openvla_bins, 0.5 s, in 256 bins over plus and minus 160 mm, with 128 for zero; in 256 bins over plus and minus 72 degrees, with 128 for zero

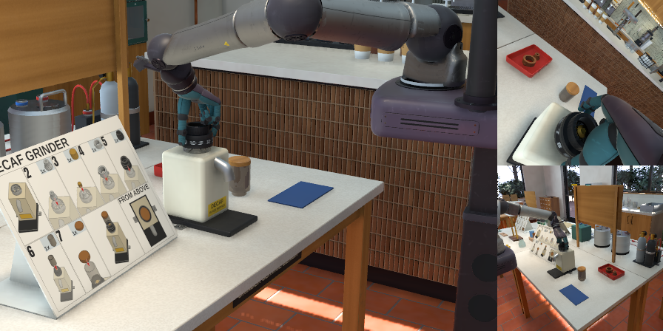R -119 -70 1787, 0 96 29, 59 -24 77, 88, tips 15 -4 124, 24 99 125, 7 98 125, -10 40 66, -21 40 59. Base. Camera 675, 1 -95 -30

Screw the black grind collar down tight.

128 128 128 129 57 105 217 128 133 128 128 123 128 128 123 128 128 128 128 128 128 128 128 128 128
